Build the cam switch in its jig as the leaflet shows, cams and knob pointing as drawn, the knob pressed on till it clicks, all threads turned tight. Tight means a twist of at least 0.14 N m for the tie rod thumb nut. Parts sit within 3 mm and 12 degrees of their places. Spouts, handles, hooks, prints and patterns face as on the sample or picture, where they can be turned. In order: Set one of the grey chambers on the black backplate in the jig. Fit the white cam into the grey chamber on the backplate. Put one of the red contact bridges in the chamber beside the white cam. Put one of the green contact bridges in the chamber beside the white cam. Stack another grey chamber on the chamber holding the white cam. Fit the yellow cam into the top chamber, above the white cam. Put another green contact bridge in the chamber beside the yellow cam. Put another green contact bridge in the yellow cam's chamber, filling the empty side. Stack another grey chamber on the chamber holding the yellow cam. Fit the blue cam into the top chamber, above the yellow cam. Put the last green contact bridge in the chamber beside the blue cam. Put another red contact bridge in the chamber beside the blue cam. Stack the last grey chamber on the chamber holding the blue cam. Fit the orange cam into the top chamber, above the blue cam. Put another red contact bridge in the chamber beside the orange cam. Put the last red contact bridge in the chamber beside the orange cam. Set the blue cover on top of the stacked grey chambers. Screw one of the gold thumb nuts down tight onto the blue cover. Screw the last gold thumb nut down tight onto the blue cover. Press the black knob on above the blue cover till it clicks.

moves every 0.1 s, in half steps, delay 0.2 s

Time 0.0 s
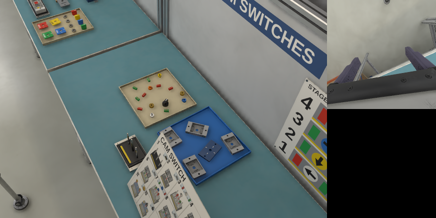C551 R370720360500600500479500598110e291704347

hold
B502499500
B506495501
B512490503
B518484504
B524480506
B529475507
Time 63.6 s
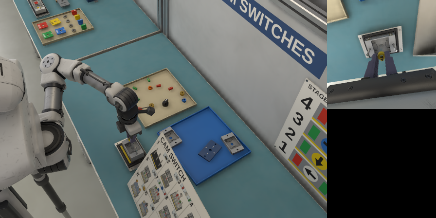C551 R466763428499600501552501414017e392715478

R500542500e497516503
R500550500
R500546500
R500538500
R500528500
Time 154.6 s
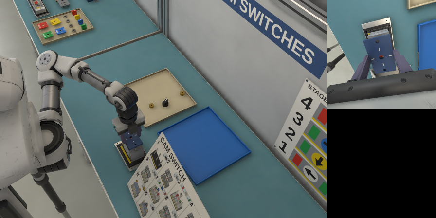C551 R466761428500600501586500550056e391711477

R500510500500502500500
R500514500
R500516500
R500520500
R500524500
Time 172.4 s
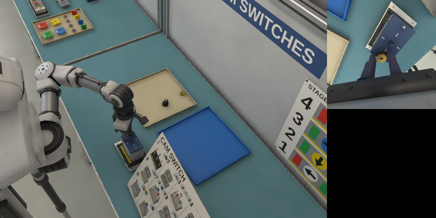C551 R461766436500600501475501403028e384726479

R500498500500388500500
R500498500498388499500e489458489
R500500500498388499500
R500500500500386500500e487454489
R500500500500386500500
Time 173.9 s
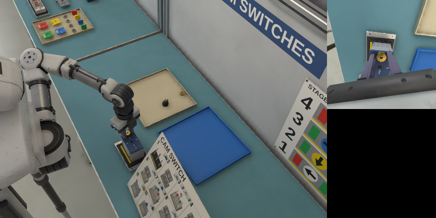C551 R461766436500600501557500582028e379703472

R500500500500388500500e498496499
R500500500500388500500e499504502
R500500500500386500500e498496499
R500500500500386500500e502502501
R500500500500386500500e501496498
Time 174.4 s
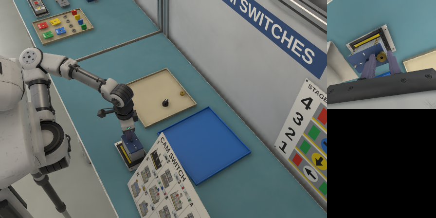C551 R461766436500600501459499591028e378703472

R500500500500388500500e499504502
R500500500500394500490e499504502
R500500500500430500500
R500500500500478500500
R500500500500540500500
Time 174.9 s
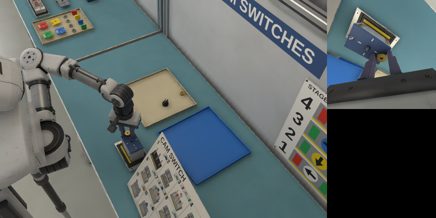C551 R461766436500600501401500514028e379703472

R500500500501586498500
R502500501500608500500
R502500501500614500497e510552517
R502500501500614500500
R500502500500614500500e508546512
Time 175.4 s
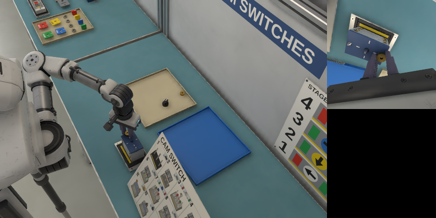C551 R461766436500600501413499550020e380710475

R500502500500614500500
R502500501500614500500e512540509
R503500499500614500500e503508503
R503502499500614500500e502498501
R501502498500614500500e501508503
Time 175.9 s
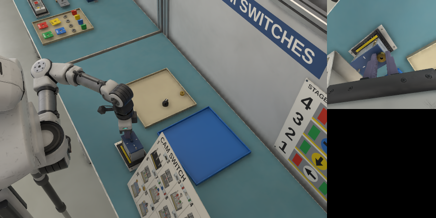C551 R461766436500600501499499600020e382722478

R503500499500612500500e502500501
R501500498500612500500e501508503
R501502498500614500500e498494499
R501502498498614499500e498500499
R501502498500614500500e496490499
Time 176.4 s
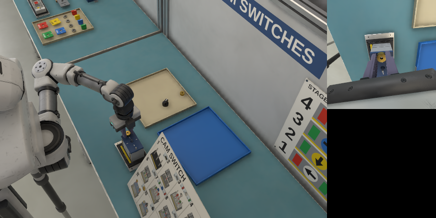C551 R461766436499600501585500553020e383723478

R501502498500614500500e498494499
R501502498500614500500e502504501
R501502498500612500500e501496498
R500502500499612502500e504506501
R500502500499614502500e502502501
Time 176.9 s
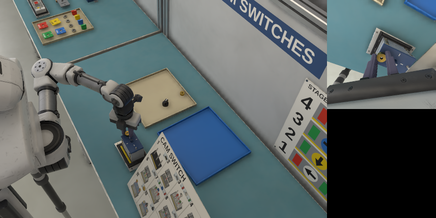C551 R461766436500600501593501464020e382722478

R500502500500614500500e498500499
R500502500500614500500e501514503
R500502500500606500508
R500502500500570500500
R500502500500530500500
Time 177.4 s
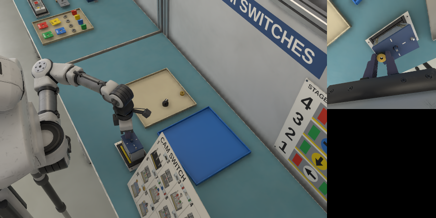C551 R461767436500600501507502400020e383723478

Re498496499
hold
hold
hold
hold
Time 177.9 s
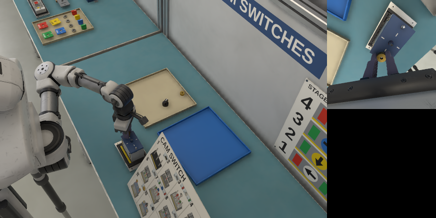C551 R461767436500600501475501403020e384726479

hold
hold
R500498500500454500500
R500498500500408500500e489466496
R500500500500388500500
R500500500500388500500e488456491
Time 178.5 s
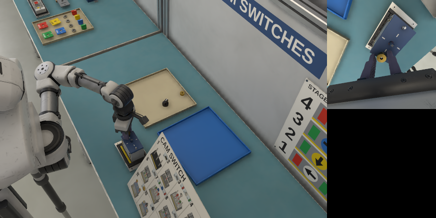C551 R461767436500600501487501401028e383725478

R500500500498388499500
R500500500498386499500e488454487
R500500500500386500500
R500500500500386500500e491448484
R501500498500388500500
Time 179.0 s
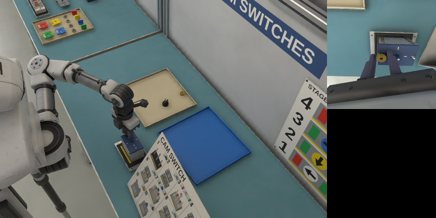C551 R461767436500600501578501437028e380714476

R500500500500388500500e492450482
R500500500500386500500e497480492
R500500500500386500500
R500500500500388500500e501508503
R500500500500388500500
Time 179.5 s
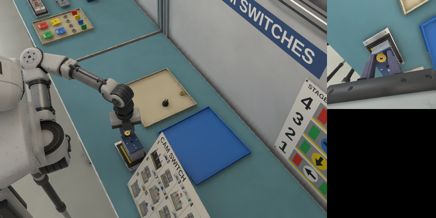C551 R461767436500600501594500534028e379703472

R500500500500386500500e501508503
R500500500500386500500
R500500500500388500500e499508504
R500500500500388500500
R500500500500386500500e501508503
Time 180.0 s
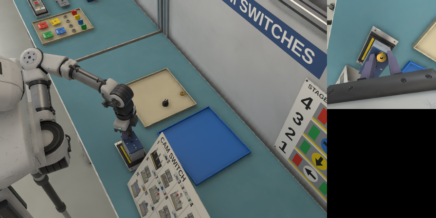C551 R461767436500600501519499598028e378703472

R500500500500386500500
R500500500500386500500e501506503
R500500500500386500500e500498500
R500500500500388500500e500508504
R500500500500394500490
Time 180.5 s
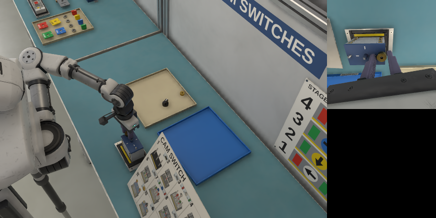C551 R461767436500600501426499567028e378702472

R500500500500430500500e499492497
R500500500500478500500
R500500500500540500500
R500500500500586500500
R502500501500608500500e506548517
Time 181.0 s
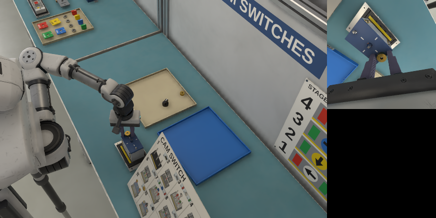C551 R461767436500600501400500503024e379702472

R502500501500614500500
R500500500500614500497e507546514
R500500500500614500500
R501500498500614500500e511542511
R501500498500612500500
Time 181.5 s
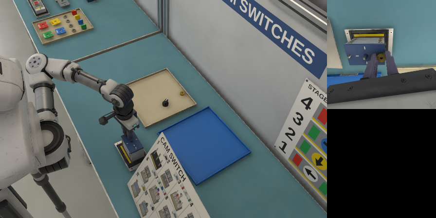C551 R461767436500600501433499574020e380714476

R500502500500612500500e506532507
R500502500500614500500e500504500
R500502500500614500500e500502500
R500502500500614500500e500502500
R500502500500614500500e503500499
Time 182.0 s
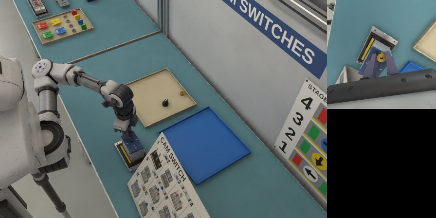C551 R461767436500600501539499592020e382722478

R500502500500612500500e500502500
R500502500500612500500e501496498
R500502500500614500500e504504500
R500502500500614500500e499490497
R500502500500614500500e501496498
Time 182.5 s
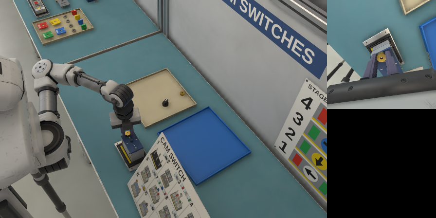C551 R461767436500600501599500515020e382722478

R500502500500614500500e502506501
R500502500500614500500e503500499
R500502500500612500500e502504501
R500502500500612500500e501494498
R500502500502614501500e502500501
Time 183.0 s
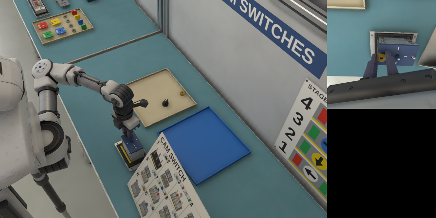C551 R461767436500600501563501423020e382722478

R500502500502606501508
R500502500500570500500e506520502
R500502500500530500500
hold
hold
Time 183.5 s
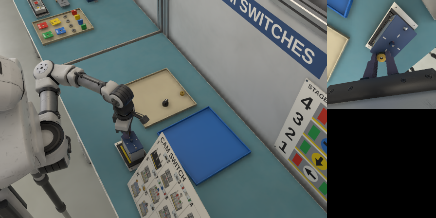C551 R461767436500600502482501402020e383724478

hold
hold
R500500500500454500500
R500500500500408500500e491466494
R500500500500386500500
R501500498498386499500e489456489
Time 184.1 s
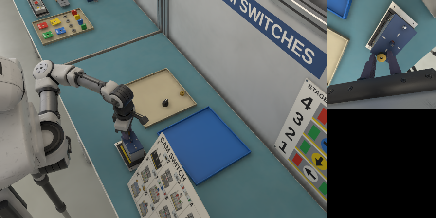C551 R461767436500600501486501401028e383723478

R500500500498386499500
R500500500500386500500e490452487
R500500500500386500500
R500500500500386500500e491450484
R500500500500386500500
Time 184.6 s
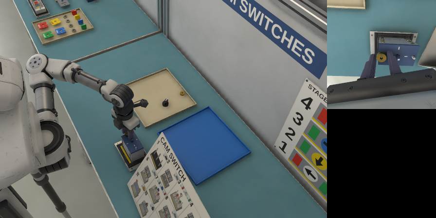C551 R461767436500600501578501438028e380712475

R500500500500386500500e496470488
R500500500500388500500e498488495
R500500500500388500500e498500499
R500500500500386500500e498498499
R500500500500386500500e499502502
